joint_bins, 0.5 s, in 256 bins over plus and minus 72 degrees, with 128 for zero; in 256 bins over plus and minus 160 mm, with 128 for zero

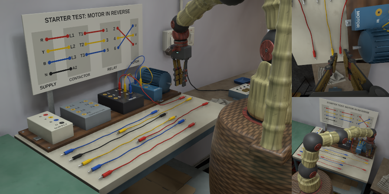R joints 29 13 85 20 -4 60 67, 601 -336 91, -1 -6 -100, 100 -7 -1, 20. Torso joints 304. Base. Camera -239 847 561, 63 -69 -35, -74 -67 -1

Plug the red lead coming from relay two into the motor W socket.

128 132 127 128 128 125 128 39 128 128 128 128
